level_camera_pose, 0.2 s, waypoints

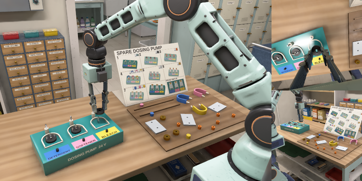R -134 488 786, 1 100 -1, 84 0 54, 32. Base. Camera 635, 1 46 89, 100 -3 0
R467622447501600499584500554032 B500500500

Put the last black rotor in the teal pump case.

R465625446500600499581501558028
